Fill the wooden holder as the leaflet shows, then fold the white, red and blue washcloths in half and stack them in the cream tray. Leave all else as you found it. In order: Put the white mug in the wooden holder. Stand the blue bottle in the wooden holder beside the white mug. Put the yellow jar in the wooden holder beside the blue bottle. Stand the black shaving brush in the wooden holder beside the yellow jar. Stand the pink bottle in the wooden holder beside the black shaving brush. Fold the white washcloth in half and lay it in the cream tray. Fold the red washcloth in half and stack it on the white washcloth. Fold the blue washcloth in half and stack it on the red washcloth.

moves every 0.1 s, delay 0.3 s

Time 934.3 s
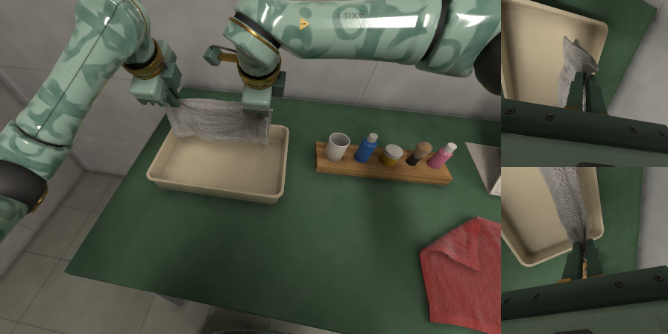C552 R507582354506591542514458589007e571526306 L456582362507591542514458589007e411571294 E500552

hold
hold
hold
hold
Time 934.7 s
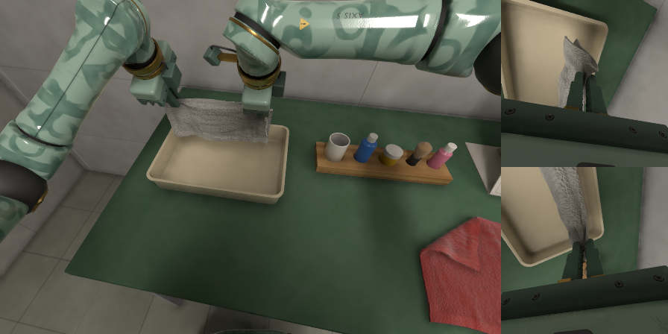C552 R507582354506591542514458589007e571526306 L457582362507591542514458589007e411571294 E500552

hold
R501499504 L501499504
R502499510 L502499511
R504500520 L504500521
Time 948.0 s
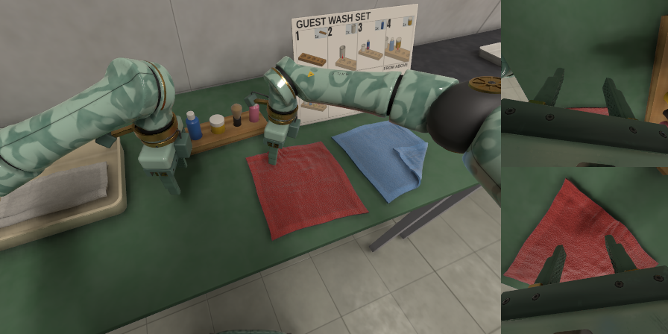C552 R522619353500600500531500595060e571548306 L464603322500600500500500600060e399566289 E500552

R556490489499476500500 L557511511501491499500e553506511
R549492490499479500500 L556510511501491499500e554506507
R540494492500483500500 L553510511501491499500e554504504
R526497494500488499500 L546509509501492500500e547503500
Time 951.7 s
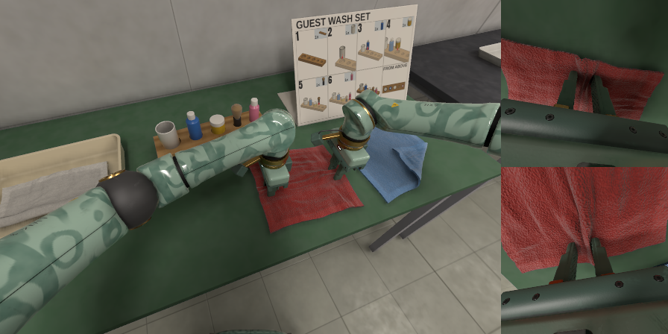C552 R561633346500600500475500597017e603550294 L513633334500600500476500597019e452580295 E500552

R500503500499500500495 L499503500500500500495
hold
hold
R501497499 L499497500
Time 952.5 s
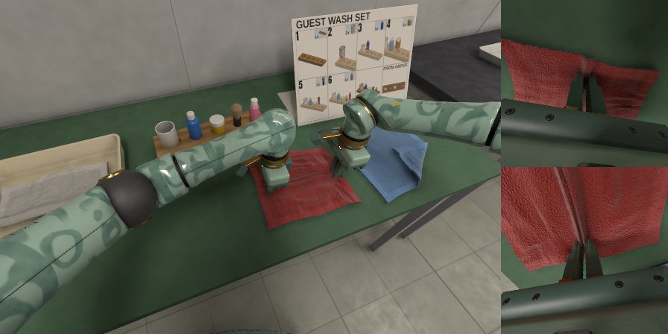C552 R562632346500600500475500597006e604550294 L513632333500600500476500597007e451580295 E500552

R499445499 L499446500
R494447500501501500500 L494447501500500501500
R487452501502501500500 L486453503501501501500e487472512
R475462501504503500500 L473464506504502501500e476481508
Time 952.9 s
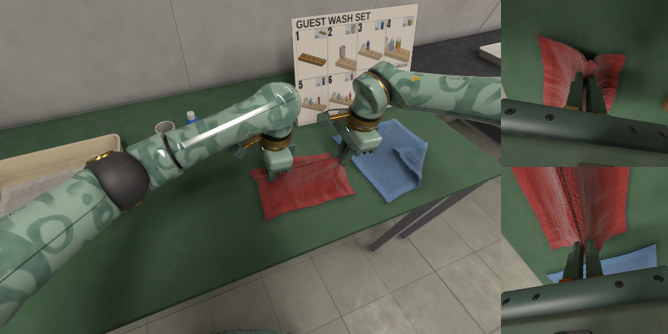C552 R561615346500600500475500597006e606542293 L512615333500600501476499597007e449573299 E500552

R463472501507504500500 L462473508507504501500e465488505
R453480502509505501500 L452480511508505501500e456494501
R447485502510505501500 L446485512509506502500e452499496
R445486502511506501500 L444488513510506502500e451502491
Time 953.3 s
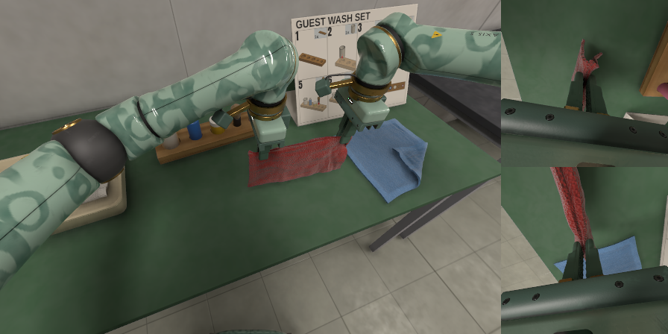C552 R554597346499600505478495598006e606532293 L505597335500600506478494597007e443562304 E500552

R444486502511506502500 L443488513511506502500e453505487
R445487502511506502500 L444487513510505502500e455507484
R445487502511506502500 L445487513510505502500e459508481
R446487502511506502500 L445487513511506502500e461510478
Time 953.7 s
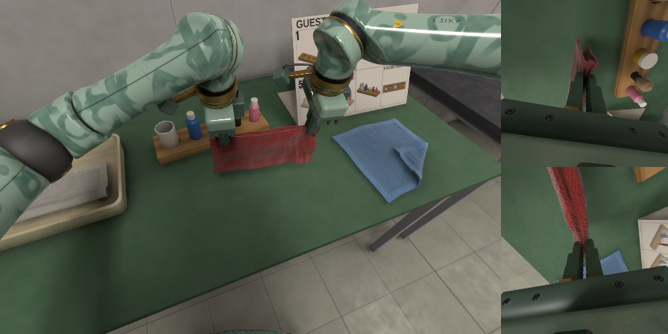C552 R533590347499598519486481597006e596529299 L483590340499598519486481597007e424561302 E500552

R448487502511506502500 L447487512511506502500e465512477
R456489502509505501500 L454489510509505501500
R465491501507503501500 L464491509507504501500
R479494501505502501500 L478494506
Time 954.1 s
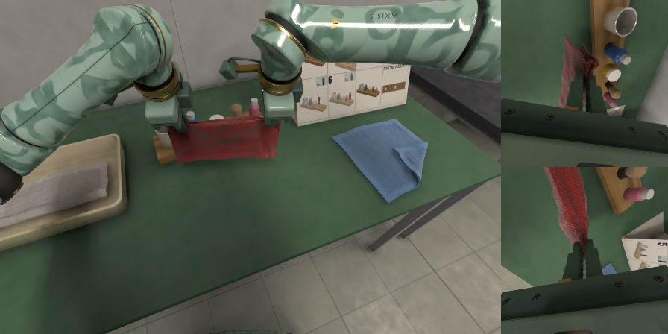C552 R510585348499594533495467594006e580527304 L459585346499594534495466594006e406564295 E500552

R490496500 L490497503502501501500
R497498500 L497499501502500501500
R499499500501500500500
hold
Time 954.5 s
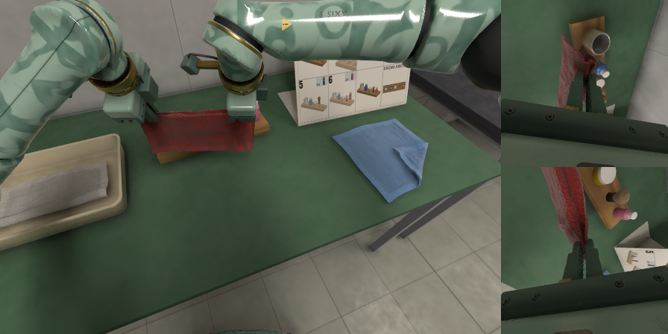C552 R497582349500591541500459591006e567525306 L447582349500591541499459591006e397567288 E500552

hold
hold
hold
hold
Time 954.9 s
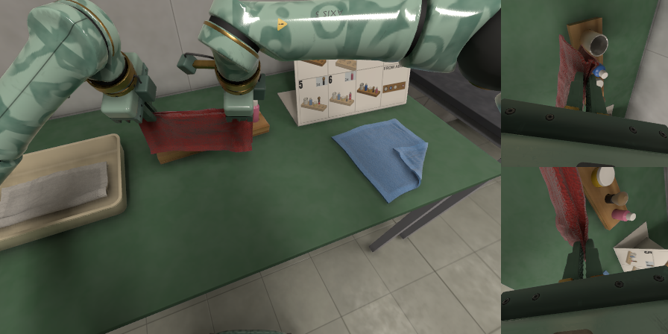C552 R496582349500591542499458591006e565524306 L446582349500591542500458591006e397567287 E500552

R501500499501501501500 L500499499
hold
R501500500501500500500
hold
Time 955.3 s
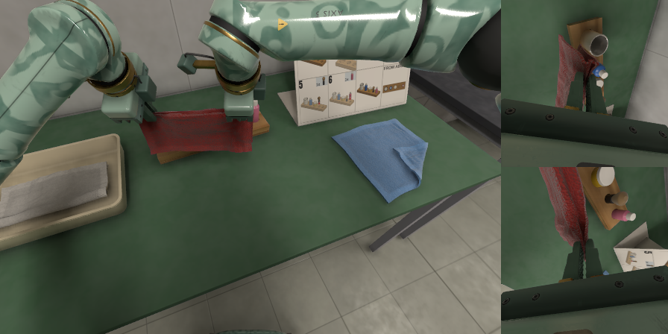C552 R496582349500591542499458591006e565525306 L446582349500591542500458591006e397567287 E500552

R500499499
hold
hold
hold
B501503503
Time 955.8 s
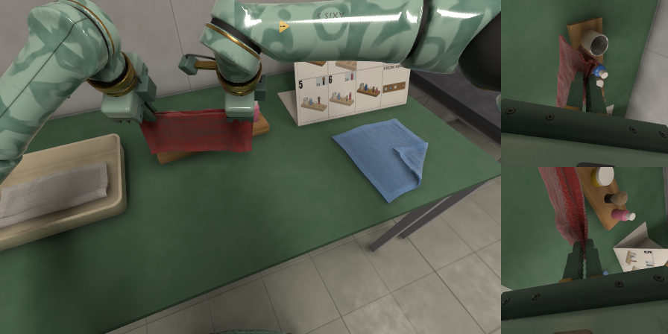C552 R497582349500591542500458591006e566525306 L446582349500591542500458591006e397567287 E500552

B502512514
B504526528
B505539543
B506549554
B506556561
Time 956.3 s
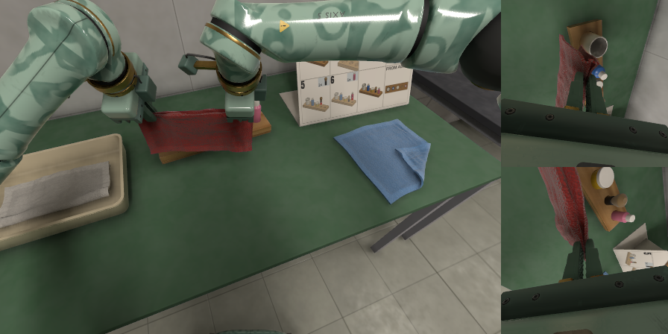C552 R496582349499591542500458591006e565525306 L446581349499591542500458591006e395567287 E500552

B507559564
B507558563
B506553558
B505545549
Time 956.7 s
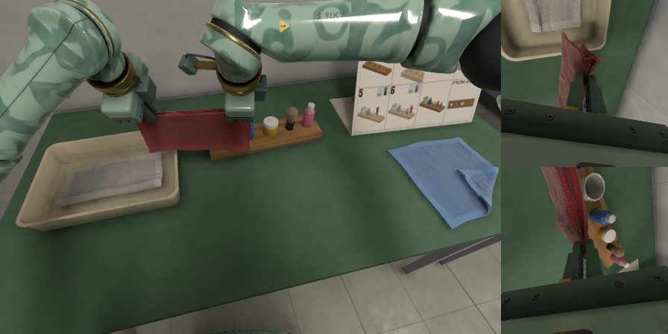C552 R497582349500591542500458591006e566525306 L446582349499591542500458591006e396567287 E500552

B504533537
B503520522
hold
hold
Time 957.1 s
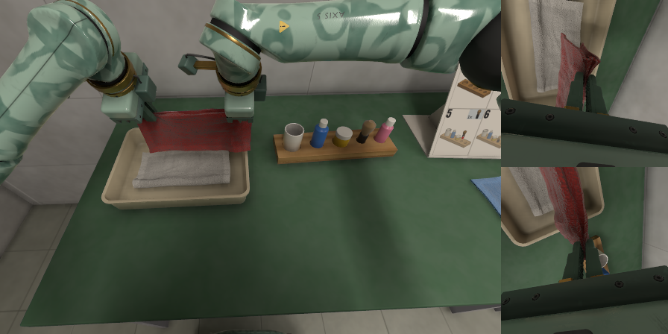C552 R497582349500591542500458591006e567525306 L446582349500591543500457591006e397567287 E500552

hold
hold
hold
hold
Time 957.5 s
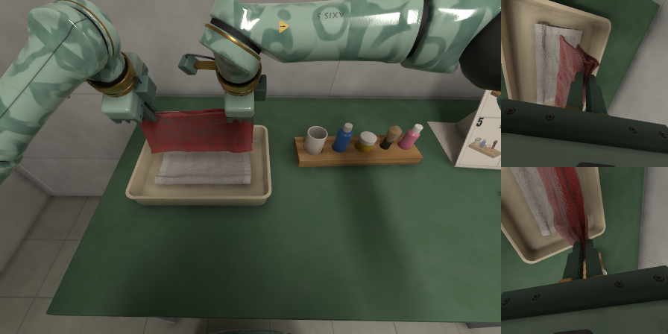C552 R497582349500590543500457590006e566525306 L446582349500590543500457590006e397568287 E500552

hold
hold
hold
hold
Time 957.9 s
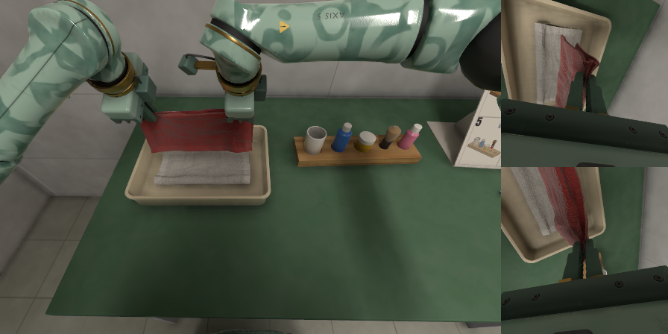C552 R497582349500590543500457590006e566525306 L446582349500590543500457590006e397568287 E500552

hold
hold
hold
hold
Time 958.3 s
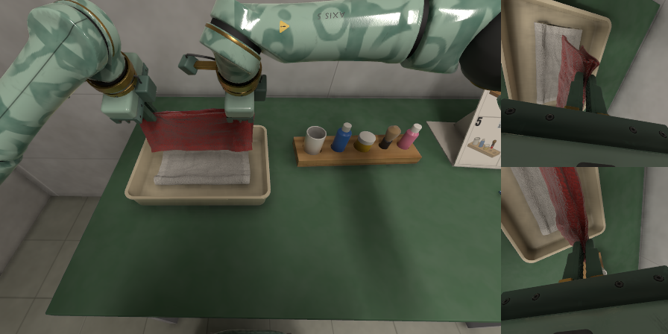C552 R497582349500590543500457590006e566525306 L446582349500590543500457590006e397568287 E500552

hold
hold
hold
hold
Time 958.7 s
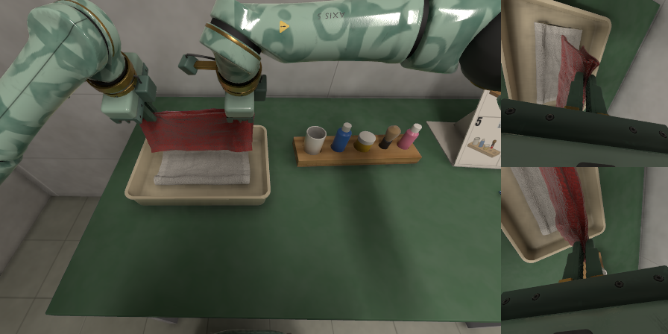C552 R497582349500590543500457590006e566525306 L446582349500590543500457590006e397568287 E500552

hold
hold
hold
hold
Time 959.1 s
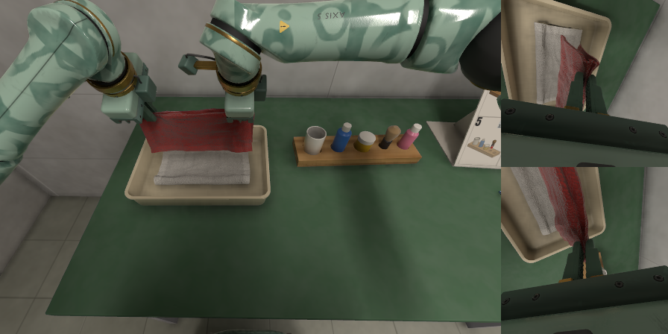C552 R497582349500590543500457590006e566525306 L446582349500590543500457590006e397568287 E500552

hold
R500499504 L500499504
R499499510 L499499511
R497500521 L497500522
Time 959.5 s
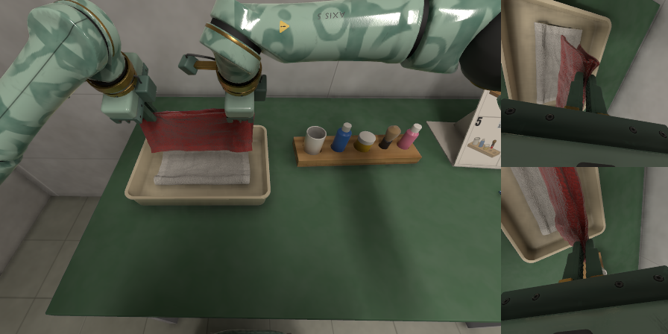C552 R497582349500590543500457590006e566525306 L446582349500590543500457590006e397568287 E500552

R496501530 L496501530500500500500
R496505533500500500500 L496505533
R497511530 L497511531
R497520522 L498520523
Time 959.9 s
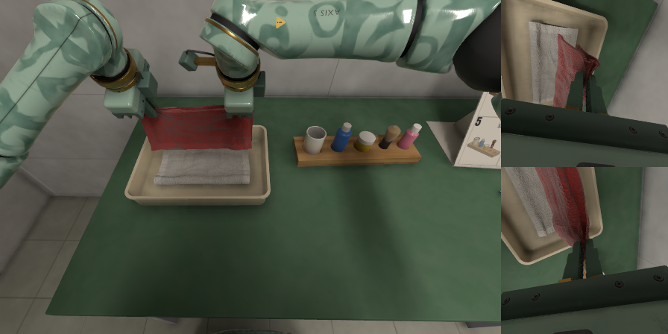C552 R496582353500591542500458591006e564525306 L445582354500591542500458591006e399568289 E500552

R498528514 L498528514e510518496
R500534505 L499533505501500500500e506521491
R500535499 L500534499
R500530492 L500530492
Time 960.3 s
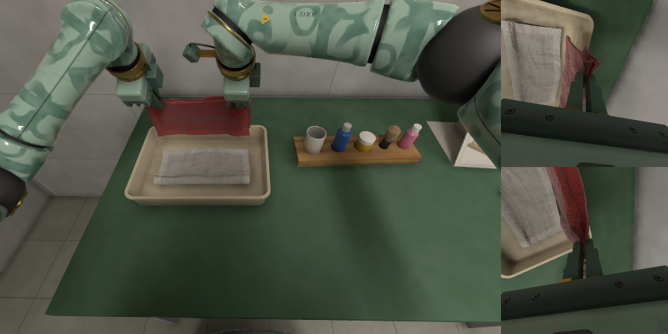C552 R495586366500591542501458591006e557530307 L444587366500591542500458591006e406570292 E500552

R500525485 L500525485
R500520479499500499500 L500520479499500499500
R500517475 L500518475
R500517475498500500500 L499518475499499500500
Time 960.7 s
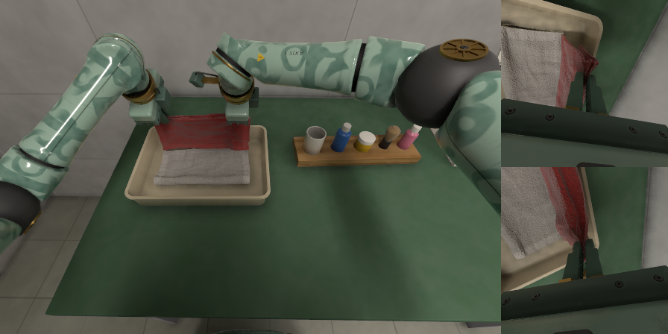C552 R494600366500591542501458591006e556539307 L444600366500591542501458591006e407578287 E500552

R501519476 L500519475498499500500
R500521477 L500520477498500500500
R500521477499500500500 L500521478498500500500
R500520478498500499500 L500520478
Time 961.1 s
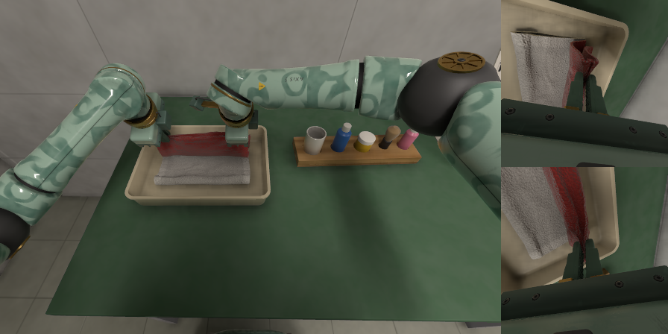C552 R494609357500591541501459591006e559542307 L444609357500591542501458591006e402583281 E500552

R500519480 L500519480498500500500
R500518482498499500500 L500518482
R500517484 L500516484
R501512488 L500512487499499500500
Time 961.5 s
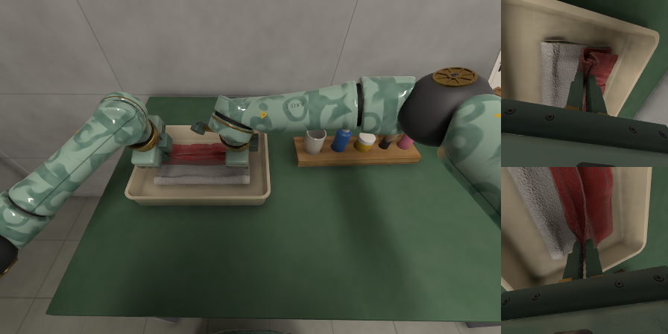C552 R494618348501592539501461592006e561546307 L444617348500592539501461592006e399587274 E500552

R500508491 L500509491
R500505495499500500500 L500505495
Re501505499 L500502498
Le502503499
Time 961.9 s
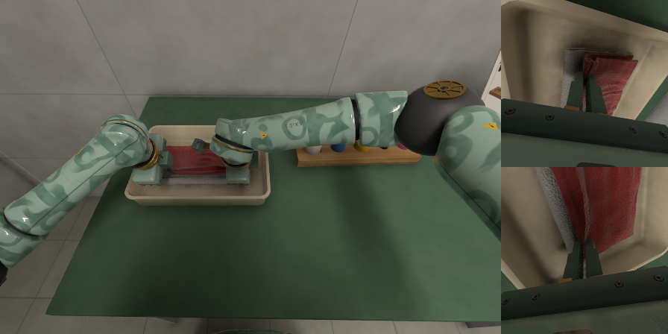C552 R494624341500593538501462593006e561550307 L444624342500592538501462592006e396590268 E500552

hold
hold
R500499499
hold
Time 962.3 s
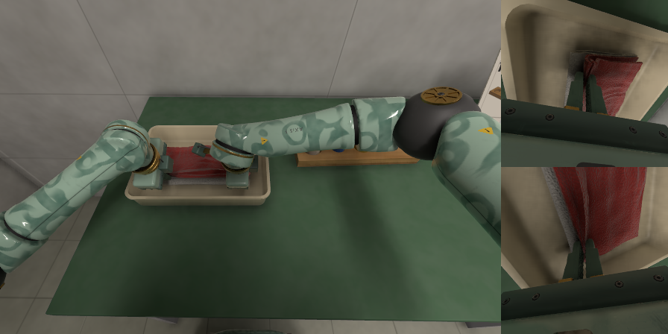C552 R494626340500593537501463593006e561551306 L444626340500593538500462593006e396591267 E500552

hold
hold
R499500499
hold
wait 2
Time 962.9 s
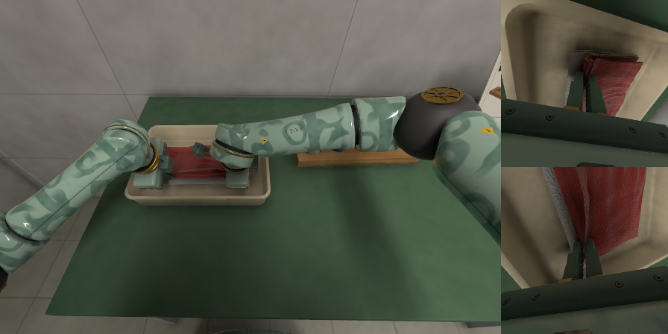C552 R494626340500593537501463593006e561551306 L444626340500593538500462593006e397591267 E500552

R500499499500500500528 L500500499500500500528
R500499498 L500500498
R500499497 L500500497
R501499496 L500499496
R500497496 L500496496
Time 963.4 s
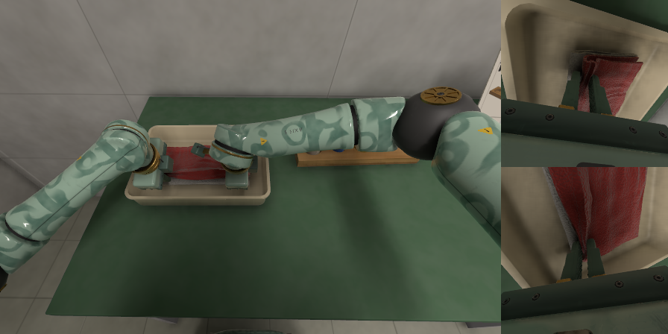C552 R494626340500593537501463593024e561551306 L444626340500593538501462593030e397591267 E500552

R500493497 L500492496
R502485500500501500500 L499484497499500500500
R507477502499502500500 L498476497497500500500
R517471503496505502500 L496469491493500500500
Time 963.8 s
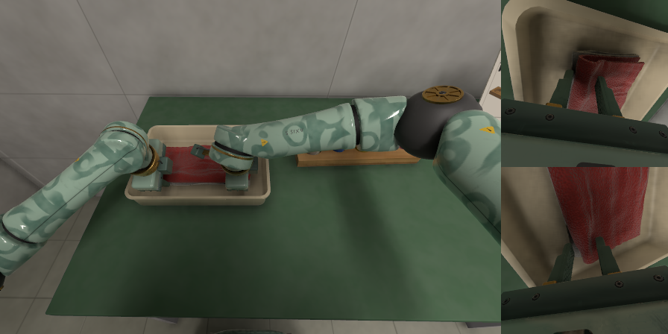C552 R494625338500593537501463593034e561551306 L444625339500593538500462593034e396591267 E500552

R528469504494508503500 L493465482489500500500
R539472503492511503500 L490464471485500500500
R548477501490513504500 L488465464482500500500
R553485501489515504500 L488469463482500500500
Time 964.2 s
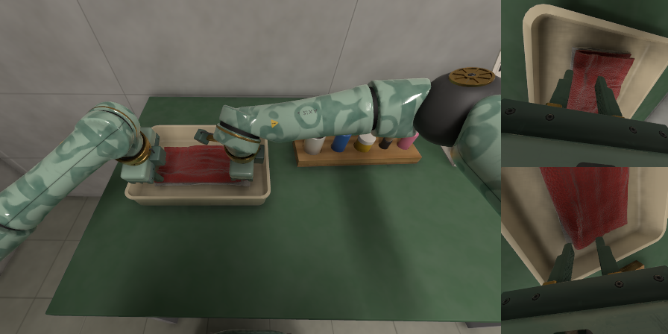C552 R499615339500594534506466594034e565546307 L442614336500595532500468595034e394586270 E500552

R556492501489515503500 L490474467484500500500
R556501500489515502500 L492481476488500500500
R555507500489515502500 L495488484492500500500
R552511500489515501500 L498495492
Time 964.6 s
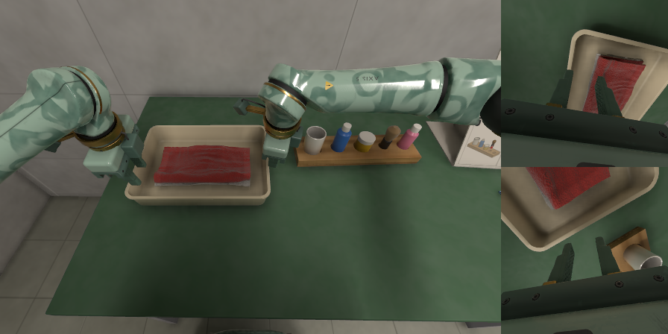C552 R519607340500598521526480594034e583540304 L438601322500599510500490599034e385571274 E500552

R546512500491513501500 L499498497498500500500
R533510500493510500500
R520507500496506500500
R509503499498503500500 L500500500
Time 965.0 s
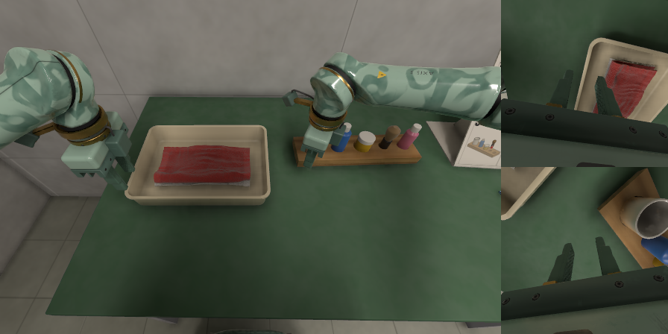C552 R541610340500600505546495589034e598541298 L436597317500600501500499600034e381563274 E500552

hold
hold
R500499500
hold
